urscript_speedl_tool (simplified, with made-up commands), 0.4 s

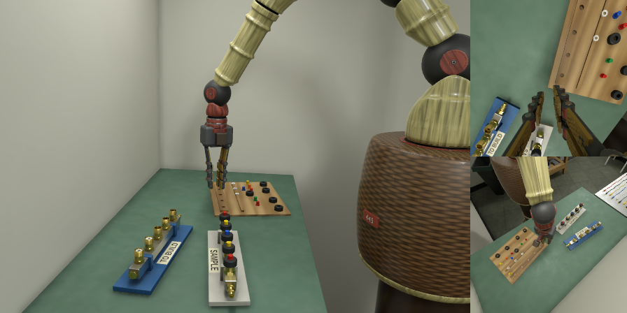R -49 378 1186, 0 100 -1, 92 0 40, 20. Base. Camera 1333, 1 24 97, 100 -3 0

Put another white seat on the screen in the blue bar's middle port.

speedl(in_tool([0.164, 0.167, 0.004, -0.01, 0.00, 0.27]), a=5)
rq_move(217)
set_base([0.000, 0.000, 0.000])
